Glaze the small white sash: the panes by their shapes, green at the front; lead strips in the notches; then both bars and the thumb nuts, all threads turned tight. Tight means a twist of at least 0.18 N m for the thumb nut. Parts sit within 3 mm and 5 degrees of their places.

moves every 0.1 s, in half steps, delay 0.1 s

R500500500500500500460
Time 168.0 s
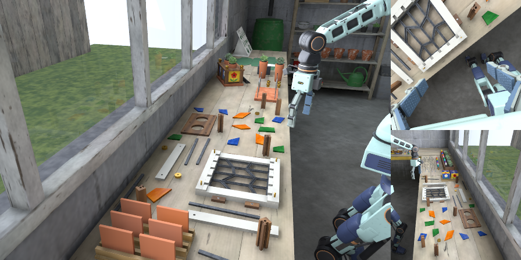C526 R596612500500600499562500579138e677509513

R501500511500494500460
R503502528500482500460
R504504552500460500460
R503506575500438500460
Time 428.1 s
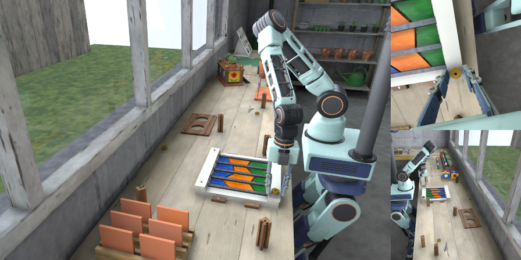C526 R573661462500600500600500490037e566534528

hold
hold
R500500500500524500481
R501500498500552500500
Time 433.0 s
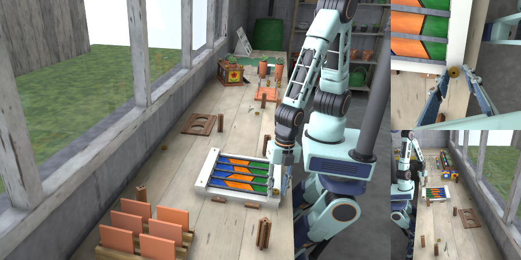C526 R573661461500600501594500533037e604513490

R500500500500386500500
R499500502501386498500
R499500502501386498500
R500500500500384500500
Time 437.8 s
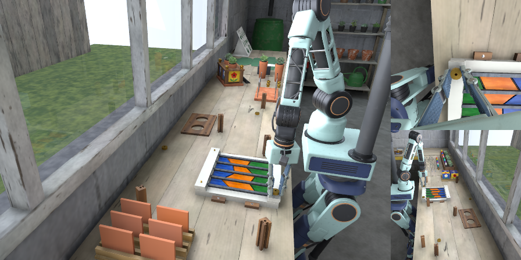C526 R573661461500600501401500516025e594515500

R506498499499616502500
R506498499500614500500
R507498498500614500500
R507498498500614500500
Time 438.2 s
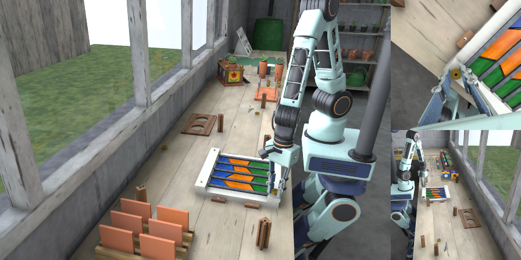C526 R572661462500600501447499585025e598514496

R508498496497614500500
R508498496497612500500
R508498496498612499500
R509500495498614499500
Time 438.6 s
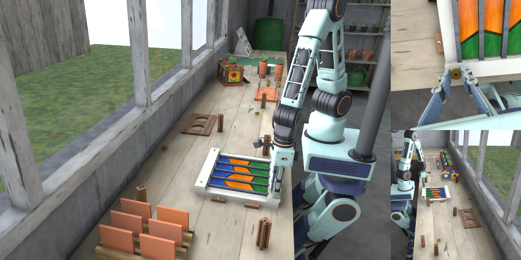C526 R572661462499600501530500595025e601513492

R509500495498614499500
R509500495498612499500
R508500494498614499500
R509500492498612499500
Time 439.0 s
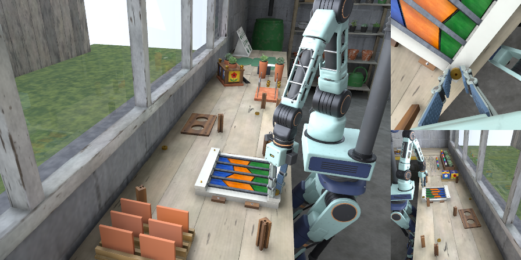C526 R572661462500600501591500540025e605513488

R509500492498612499500
R509500492497612500500
R509500492497604500500
R509500492498590499500
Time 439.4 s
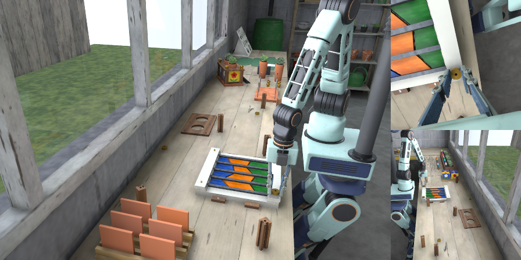C526 R572661462500600501591501459025e608514485

R506500492498552499500
R506500492498518499500
hold
hold
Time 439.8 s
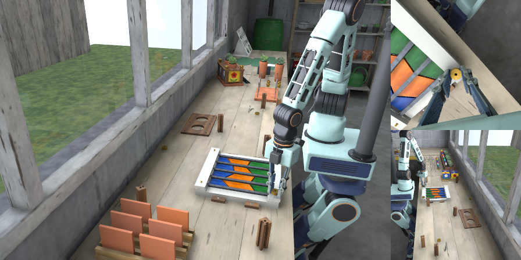C526 R572661462500600501572501431025e609514484

R506500492498474499512
R506500492498446499500
R506500492498418499500
R503500497500396500500
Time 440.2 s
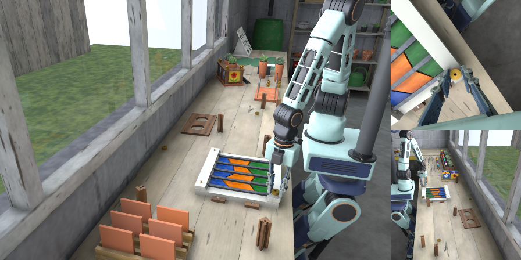C526 R573661461500600501588501452036e608514485

R500500503500386500500
R502500501501386498500
R500500500501386498500
R500500500500386500500
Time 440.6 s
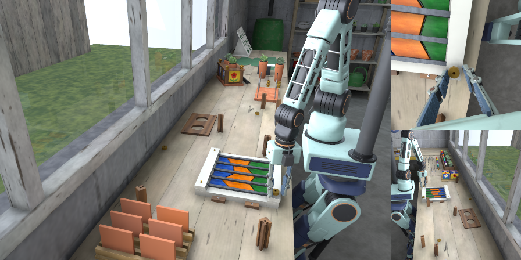C526 R573661461500600501594500533037e605513489

R499500502498386499500
R499500502500386500500
R499500502500388500500
R500500500501388498500
